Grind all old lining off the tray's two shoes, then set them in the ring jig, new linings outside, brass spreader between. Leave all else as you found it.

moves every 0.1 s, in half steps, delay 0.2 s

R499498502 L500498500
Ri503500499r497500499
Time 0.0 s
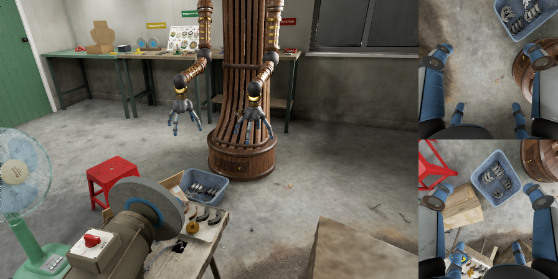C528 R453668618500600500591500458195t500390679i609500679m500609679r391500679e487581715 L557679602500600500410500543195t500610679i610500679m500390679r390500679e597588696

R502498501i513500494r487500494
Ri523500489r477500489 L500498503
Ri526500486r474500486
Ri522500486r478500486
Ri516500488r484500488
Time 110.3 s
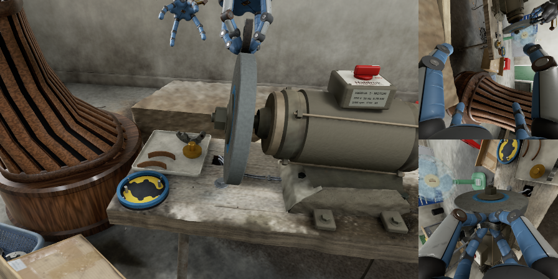C533 R520547422496576436570548552018t500481676i518497676m497518677r481504676e464468385 L469571593507547412556425464195t500610679i610500679m500390679r390500679e387509590

Rt498516490
Rt498516490
Rt498516490
Rt498516490
Rt498516490
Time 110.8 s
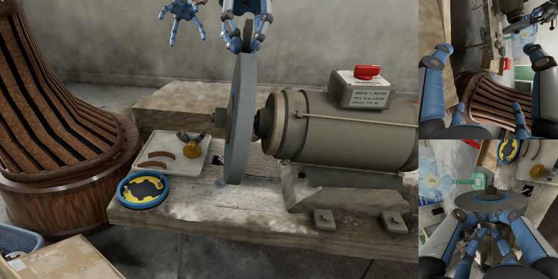C533 R520547422496576436570548552018t500481676i518497676m497518677r481504676e464468385 L469571593507547412556425464195t500610679i610500679m500390679r390500679e387509590

Rt498516490
Rt498516490
Rt498516490
Rt498516490
Rt498516490
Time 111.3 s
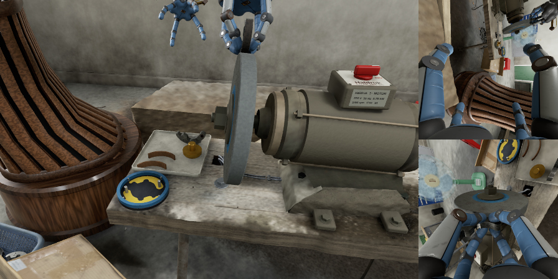C533 R520547422496576436570548552018t500481676i518497676m497518677r481504676e464468385 L469571593507547412556425464195t500610679i610500679m500390679r390500679e387509590

Rt498516490
Rt498516490
Rt498516490
Rt498516490
Rt498516490
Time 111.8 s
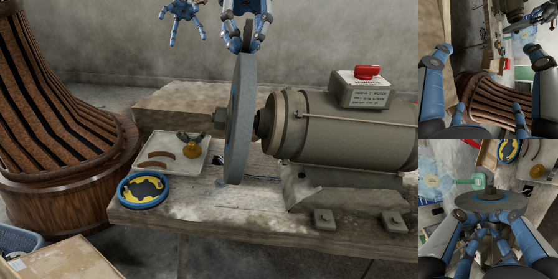C533 R520547422496576436570548552018t500481676i518497676m497518677r481504676e464468385 L469571593507547412556425464195t500610679i610500679m500390679r390500679e387509590

Rt498516490
Rt498516490
Rt498516490
Rt498516490
Rt498516490
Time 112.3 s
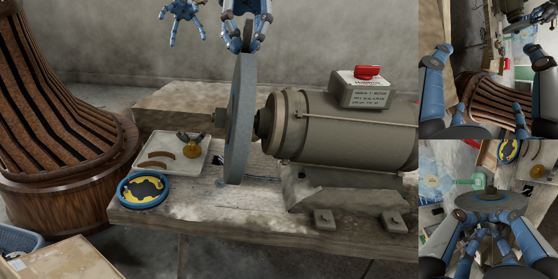C533 R520547422496576436570548552018t500481676i518497676m497518677r481504676e464468385 L469571593507547412556425464195t500610679i610500679m500390679r390500679e387509590

Rt498516490
Rt498516490
Rt498516490
Rt498516490
Rt498516490
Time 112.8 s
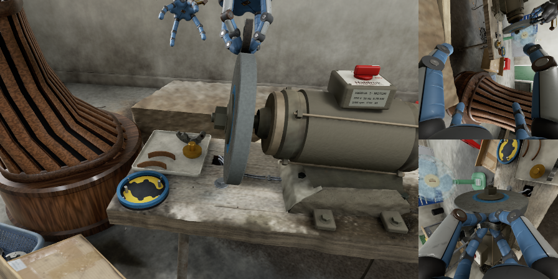C533 R520547422496576436570548552018t500481676i518497676m497518677r481504676e464468385 L469571593507547412556425464195t500610679i610500679m500390679r390500679e387509590

Rt498516490
Rt498516490
Rt498516490
Rt498516490
Rt498516490
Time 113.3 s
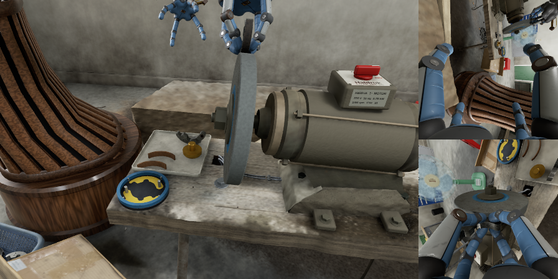C533 R520547422496576436570548552018t500481676i518497676m497518677r481504676e464468385 L469571593507547412556425464195t500610679i610500679m500390679r390500679e387509590

Rt498516490
Rt498516490
Rt498516490
Rt498516490
Rt498516490
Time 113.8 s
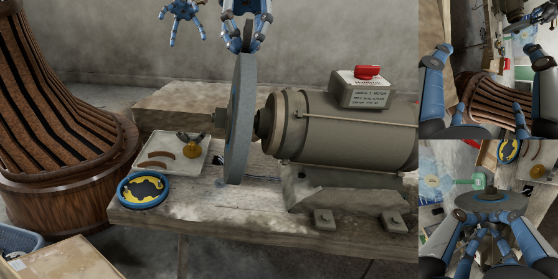C533 R520547422496576436570548552018t500481676i518497676m497518677r481504676e464468385 L469571593507547412556425464195t500610679i610500679m500390679r390500679e387509590

Rt498516490
Rt498516490
Rt498516490
Rt498516490
Rt498516490
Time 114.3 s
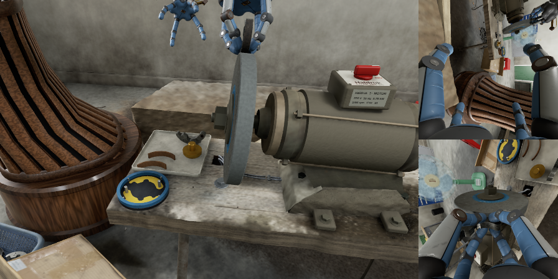C533 R520547422496576436570548552018t500481676i518497676m497518677r481504676e464468385 L469571593507547412556425464195t500610679i610500679m500390679r390500679e387509590

Rt498516491
Rt498516491
Rt498516490
Rt498516490
Rt498516490
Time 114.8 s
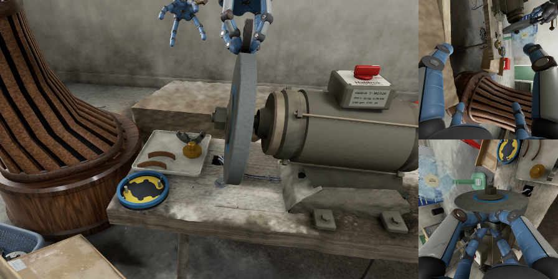C533 R520547422496576436570548552018t500480677i518497676m497518677r481504676e464468385 L469571593507547412556425464195t500610679i610500679m500390679r390500679e387509590

Rt498516490
Rt498516490
R498492494506502500500t498516490
R499484480516504500500t498516490
R499478472521504500500t498516490
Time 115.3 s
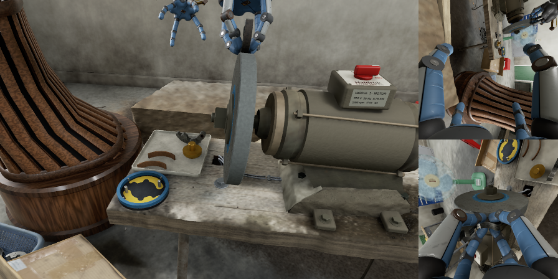C533 R520547421495577437571547553018t500481677i518497676m497518677r481504676e463468384 L469571593507547412556425464195t500610679i610500679m500390679r390500679e387509590

R499478472523504502500t498516490
R499486480517504501500t498516490
R498496491t498516490
R499500498t498516490
Rt498516490
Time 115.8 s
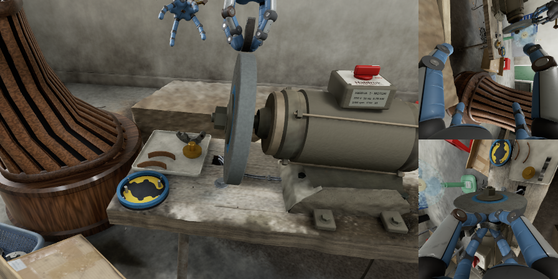C533 R521544416493586450572539557018t500481677i518497676m497518677r481504676e455466376 L469571593507547412556425464195t500610679i610500679m500390679r390500679e388509590

Rt498516490
Rt498516490
Rt498516490
Rt498516490
Rt498516490
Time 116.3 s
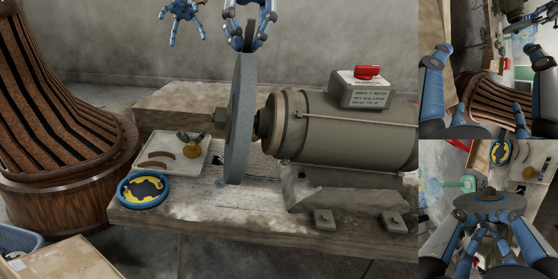C533 R521544416493586450572539557018t500481677i518497676m497518677r481504676e455466376 L469571593507547412556425464195t500610679i610500679m500390679r390500679e388509590

Rt498516490
Rt498516490
Rt498516490
Rt498516490
Rt498516490
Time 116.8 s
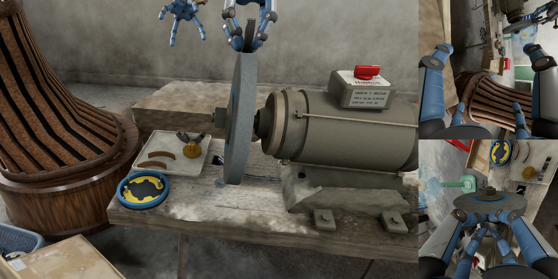C533 R521544416493586450572539557018t500481677i518497676m497518677r481504676e455466376 L469571593507547412556425464195t500610679i610500679m500390679r390500679e388509590

R497498500t498516490
Rt498516490
Rt498516490
Rt498516490
Rt498516490
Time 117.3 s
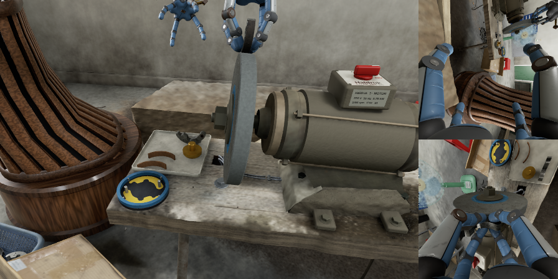C533 R521544416493586450572539557018t500481677i518497676m497518677r481504676e455466376 L469571593507547412556425464195t500610679i610500679m500390679r390500679e388509590

Rt498516490
Rt498516490
Rt498516490
Rt498516490
Rt498516490
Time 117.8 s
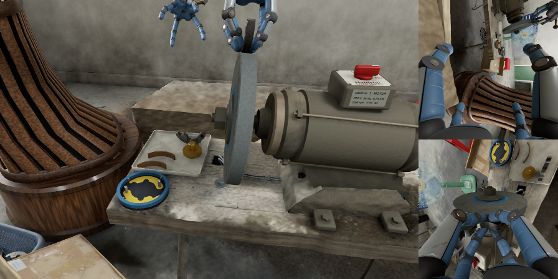C533 R521544416493586450572539557018t500481677i518497676m497518677r481504676e455466376 L469571593507547412556425464195t500610679i610500679m500390679r390500679e388509590

Rt498516490
Rt498516490
Rt498516490
Rt498516490
R497498500t498516490
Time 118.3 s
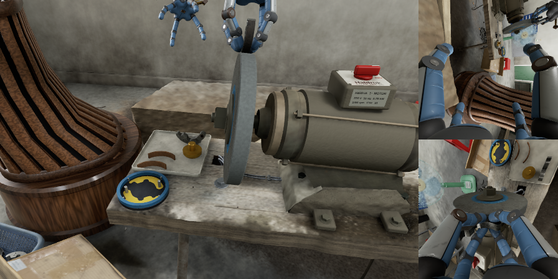C533 R521544416493586450572539557018t500481677i518497676m497518677r481504676e455466376 L469571593507547412556425464195t500610679i610500679m500390679r390500679e388509590

Rt498516490
Rt498516490
Rt498516490
Rt498516490
Rt498516490
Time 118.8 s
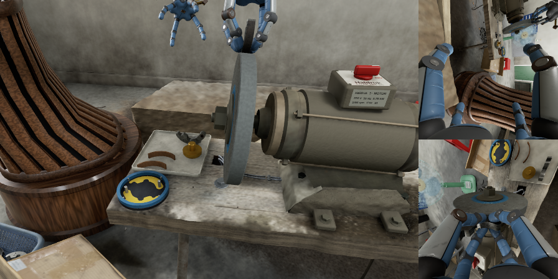C533 R521544416493586450572539557018t500481677i518497676m497518677r481504676e455466376 L469571593507547412556425464195t500610679i610500679m500390679r390500679e388509590

Rt498516490
Rt498516490
Rt498516490
Rt498516490
Rt498516490
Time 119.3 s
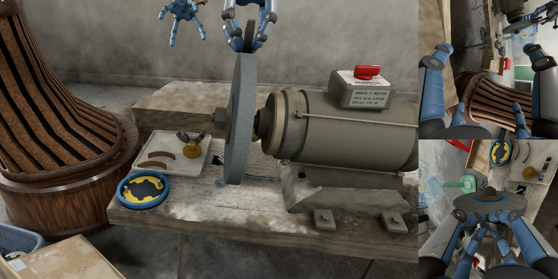C533 R521544416493586450572539557018t500481677i518497676m497518677r481504676e455466376 L469571593507547412556425464195t500610679i610500679m500390679r390500679e388509590

Rt498516490
Rt498516490
Rt498516490
R498498501t498516490
Rt498516490
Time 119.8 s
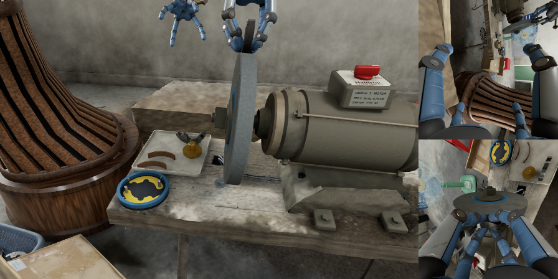C533 R521544416493586450572539557018t500481677i518497676m497518677r481504676e455466376 L469571593507547412556425464195t500610679i610500679m500390679r390500679e388509590

Rt498516490
Rt498516490
Rt498516490
Rt498516490
Rt498516490
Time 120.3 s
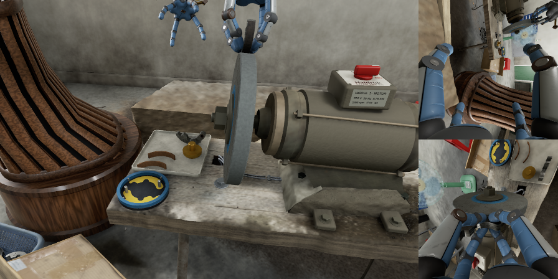C533 R521545416493586450572539557018t500481677i518497676m497518677r481504676e455466376 L469571593507547412556425464195t500610679i610500679m500390679r390500679e388509590

Rt498516490
Rt498516490
Rt498516490
Rt498516490
Rt498516490
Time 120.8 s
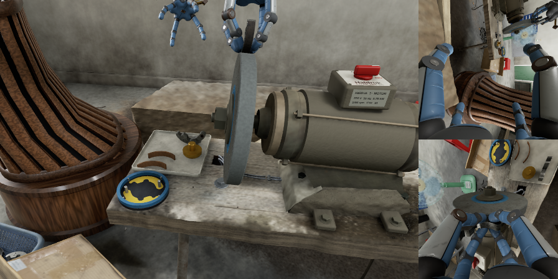C533 R521544416493586450572539557018t500481677i518497676m497518677r481504676e455466376 L469571593507547412556425464195t500610679i610500679m500390679r390500679e388509590

Rt498516490
R497498500t498516490
Rt498516490
Rt498516490
Rt498516490
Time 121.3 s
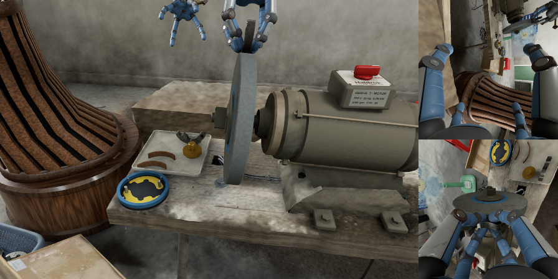C533 R521545415493586450572539557018t500481677i518497676m497518677r481504676e455466376 L469571593507547412556425464195t500610679i610500679m500390679r390500679e388509590

Rt498516490
Rt498516490
Rt498516490
Rt498516490
Rt498516490
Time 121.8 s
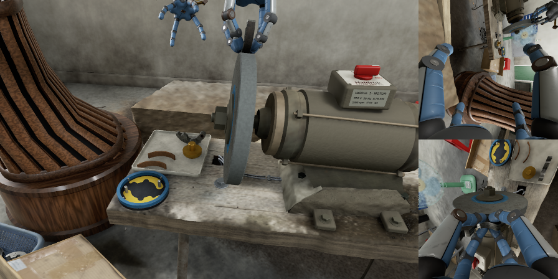C533 R521545415493586450572539557018t500481677i518497676m497518677r481504676e455466376 L469571593507547412556425464195t500610679i610500679m500390679r390500679e388509590

Rt498516490
Rt498516490
Rt498516490
Rt498516490
Rt498516490
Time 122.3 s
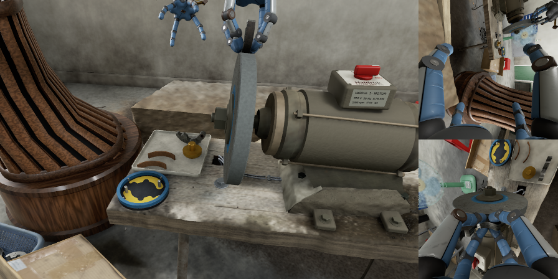C533 R521545415493586450572539557018t500481677i518497676m497518677r481504676e455466376 L469571593507547412556425464195t500610679i610500679m500390679r390500679e388509590

R497498500t498516490
Rt498516490
Rt498516490
Rt498516490
Rt498516490
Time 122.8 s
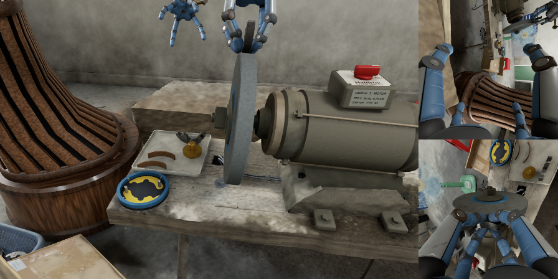C533 R521545415493586450572539557018t500481677i518497676m497518677r481504676e455466376 L469571593507547412556425464195t500610679i610500679m500390679r390500679e388509590

Rt498516490
Rt498516490
Rt498516490
Rt498516490
Rt498516490
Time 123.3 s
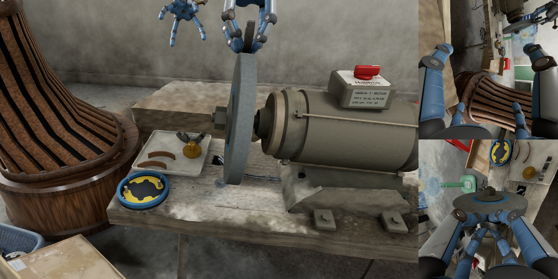C533 R521545415493586450572539557018t500481677i518497676m497518677r481504676e455466376 L469571593507547412556425464195t500610679i610500679m500390679r390500679e388509590

Rt498516490
Rt498516490
Rt498516490
Rt498516490
R497498500t498516490
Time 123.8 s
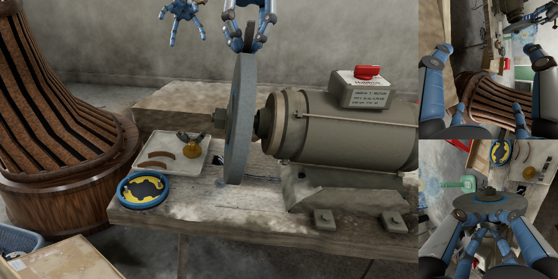C533 R521545415493586450572539557018t500481677i518497676m497518677r481504676e455466376 L469571593507547412556425464195t500610679i610500679m500390679r390500679e388509590

Rt498516490
Rt498516490
Rt498516490
Rt498516490
Rt498516490
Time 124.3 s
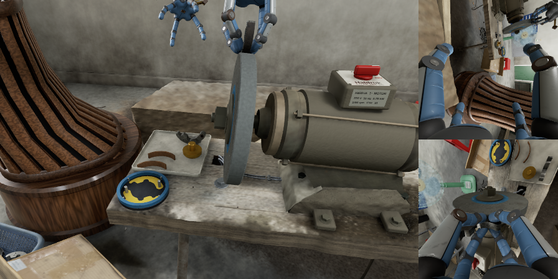C533 R520545415493586450572539557018t500481677i518497676m497518677r481504676e454467376 L469571593507547412556425464195t500610679i610500679m500390679r390500679e388509590

Rt498516490
Rt498516490
Rt498516490
Rt498516490
Rt498516490
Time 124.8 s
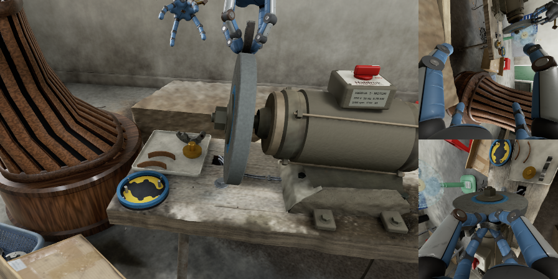C533 R520545415493586450572539557018t500481677i518497676m497518677r481504676e454467376 L469571593507547412556425464195t500610679i610500679m500390679r390500679e388509590

Rt498516490
Rt498516490
Rt498516490
R498498501t498516490
Rt498516490
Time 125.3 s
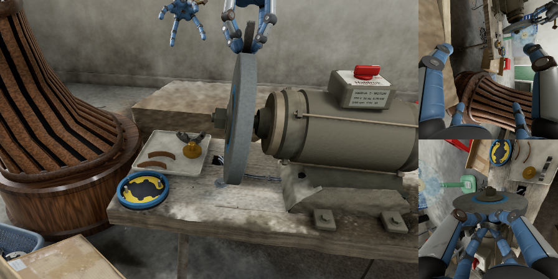C533 R520545415493586450572539557018t500481677i518497676m497518677r481504676e454467376 L469571593507547412556425464195t500610679i610500679m500390679r390500679e388509590

Rt498516490
Rt498516490
Rt498516490
Rt498516490
Rt498516490
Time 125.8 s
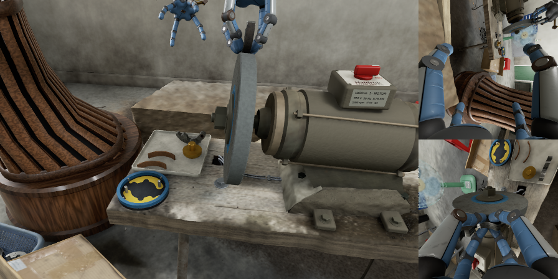C533 R521545415493586450572539557018t500481677i518497676m497518677r481504676e454467376 L469571593507547412556425464195t500610679i610500679m500390679r390500679e388509590

Rt498516490
Rt498516490
Rt498516490
Rt498516490
Rt498516490
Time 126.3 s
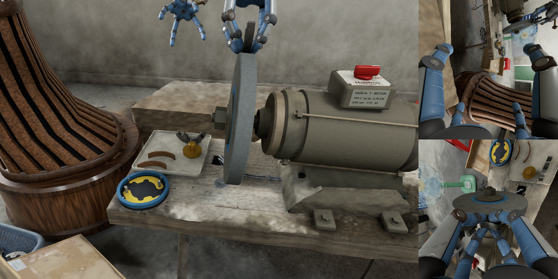C533 R521545415493586450572539557018t500481676i518497676m497518677r481504676e454467376 L469571593507547412556425464195t500610679i610500679m500390679r390500679e388509590

Rt498516490
R497498500t498516490
Rt498516490
Rt498516490
Rt498516490
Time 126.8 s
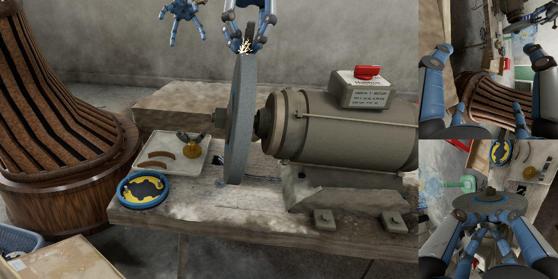C533 R521545415493586450572539557018t500481676i518497676m497518677r481504676e454467376 L469571593507547412556425464195t500610679i610500679m500390679r390500679e388509590

Rt498516490
Rt498516490
Rt498516490
Rt498516490
Rt498516490
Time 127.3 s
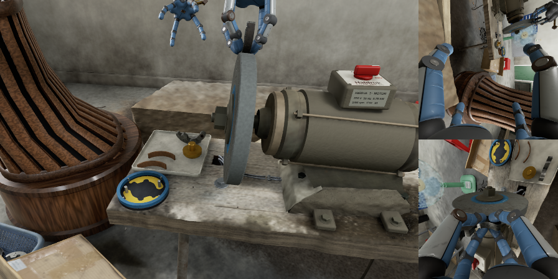C533 R520545415493586450572539557018t500481676i518497676m497518677r481504676e454467376 L469571593507547412556425464195t500610679i610500679m500390679r390500679e388509590

Rt498516490
Rt498516490
Rt498516490
Rt498516490
Rt498516490
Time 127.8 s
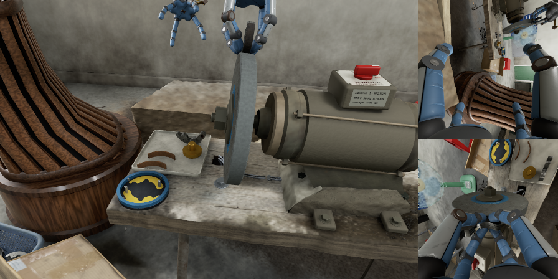C533 R520545415493586450572539557018t500481676i518497676m497518677r481504676e454467376 L469571593507547412556425464195t500610679i610500679m500390679r390500679e388509590

Rt498516490
Rt498516490
Rt498516490
Rt498516490
Rt498516490
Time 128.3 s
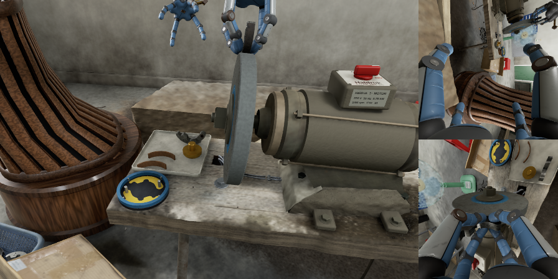C533 R520545415493586450572539557018t500481676i518497676m497518677r481504676e454467376 L469571593507547412556425464195t500610679i610500679m500390679r390500679e388509590

Rt498516490
Rt498516490
Rt498516490
Rt498516490
Rt498516490
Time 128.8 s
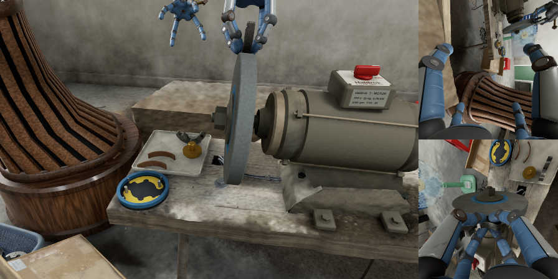C533 R520545415493586450572539557018t500481676i518497676m497518677r481504676e454467376 L469571593507547412556425464195t500610679i610500679m500390679r390500679e388509590

Rt498516490
Rt498516490
Rt498516490
Rt498516490
Rt498516490
